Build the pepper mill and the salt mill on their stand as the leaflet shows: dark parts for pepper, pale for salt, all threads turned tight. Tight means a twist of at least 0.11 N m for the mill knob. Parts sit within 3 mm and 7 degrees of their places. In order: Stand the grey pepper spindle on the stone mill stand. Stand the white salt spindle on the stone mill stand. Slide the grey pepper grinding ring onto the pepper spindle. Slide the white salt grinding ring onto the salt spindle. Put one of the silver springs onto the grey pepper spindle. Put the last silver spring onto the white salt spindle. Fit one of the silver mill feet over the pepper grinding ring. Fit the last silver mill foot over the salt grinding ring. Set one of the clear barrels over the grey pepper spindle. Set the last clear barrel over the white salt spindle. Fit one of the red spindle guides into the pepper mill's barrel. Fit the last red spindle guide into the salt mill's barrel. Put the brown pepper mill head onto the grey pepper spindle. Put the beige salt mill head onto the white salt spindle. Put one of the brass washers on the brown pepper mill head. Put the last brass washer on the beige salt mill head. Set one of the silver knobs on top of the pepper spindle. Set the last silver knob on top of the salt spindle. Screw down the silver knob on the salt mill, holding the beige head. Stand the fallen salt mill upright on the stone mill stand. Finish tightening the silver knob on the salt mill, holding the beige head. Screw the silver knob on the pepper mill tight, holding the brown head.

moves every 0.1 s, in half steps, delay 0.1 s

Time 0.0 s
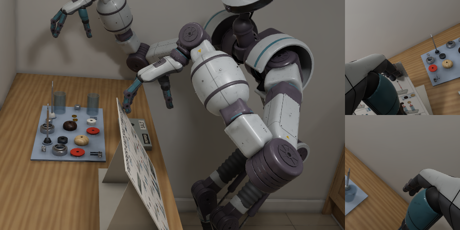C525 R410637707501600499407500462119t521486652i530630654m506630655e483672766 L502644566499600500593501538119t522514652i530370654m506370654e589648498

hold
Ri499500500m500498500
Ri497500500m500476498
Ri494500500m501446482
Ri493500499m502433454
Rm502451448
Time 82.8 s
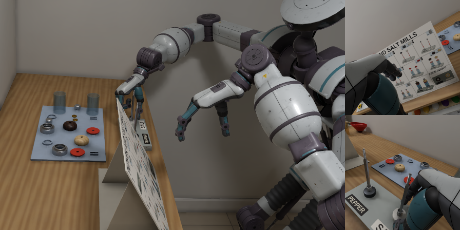C525 R484694644519593468414500449026t522526654i522590655m509554586e560624769 L544644530499600500595501532119t522514652i530370654m506370654e626648457

hold
hold
hold
hold
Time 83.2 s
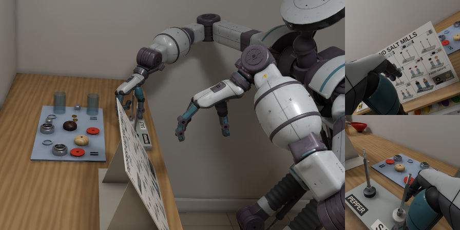C525 R484694644519593468414500449041t522516654i521600655m508554592e560624769 L544644530499600500595501532119t522514652i530370654m506370654e626648457

hold
R500488500
R500464500
R500434500
R500408500
R500392500
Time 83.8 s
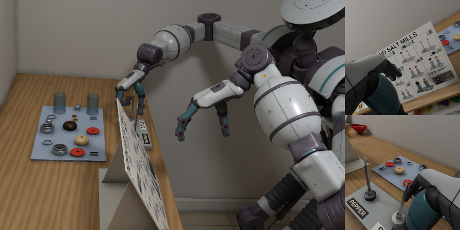C525 R483688644519593468414500449041t521516654i521600655m508555592e561623769 L543644530499600500595501532119t522514652i530370654m506370654e626648457

R500386500e503470504
R497386496500500500500e496472498
R491388491
R473416473
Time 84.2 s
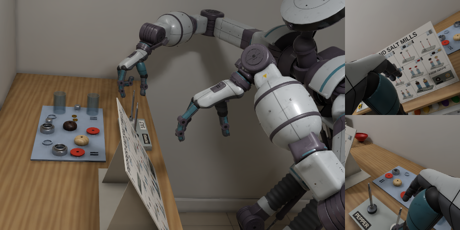C525 R483665644519593468414500449041t522516654i521600655m508555592e561618770 L544644530499600500595501532119t522514652i530370654m506370654e626648457

R443458449500496500500
R422502427500492500500
R416532422501488498500
R418544423500484500500e417510425
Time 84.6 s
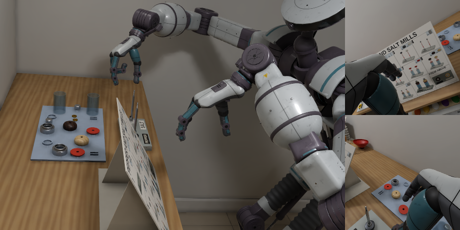C525 R476654637519593468415500448041t522516654i521600655m508555592e550617762 L544644530499600500595501532119t522514652i530370654m506370654e626648457

R422548427499482502500
R424552428499482502500
R424556428499482502500
R421556426499480502500e434528409
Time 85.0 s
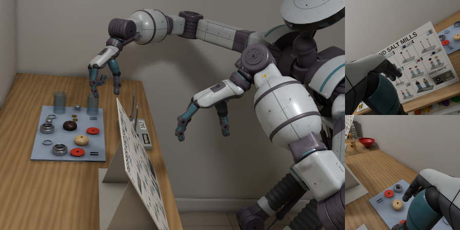C525 R460662622524593471421501438041t522516654i521600655m508555592e533620745 L543644530499600500595501532119t522514652i530370654m506370654e626648457

R420556428501480503500e436526401
R421554426501482503500e439530393
R422554427499482502500e446534390
R424554428499484502500
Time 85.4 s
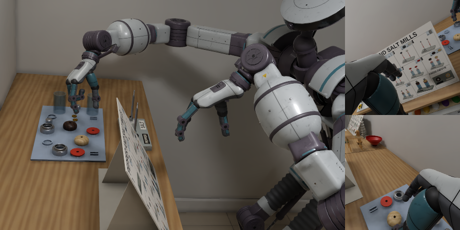C525 R443675606528593475432501427041t522516654i521600655m508555592e520626725 L543644530499600500595501532119t522514652i530370654m506370654e626648457

R423554430501484503500
R433546437501488503500
R446538451501492503500
R466524469499496502500
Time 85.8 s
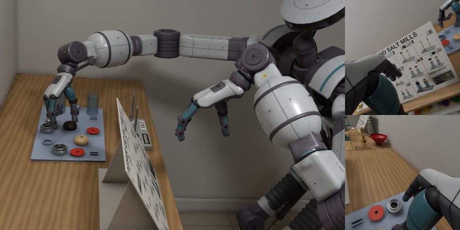C525 R429685592531592478441501419041t522516654i521600655m508555592e511633701 L543644530499600500595501532119t522514652i530370654m506370654e626648457

hold
hold
hold
hold
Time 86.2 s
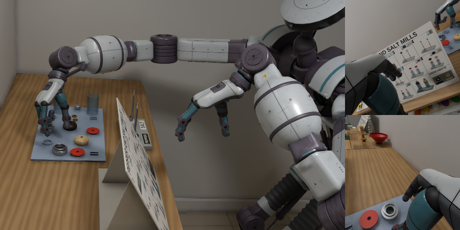C525 R424688588531592478442500418041t522516654i521600655m508555592e509635692 L543644530499600500595501532119t522514652i530370654m506370654e626648457

R508510479
R515522461e498504486
R522536451e498508481
R518540460
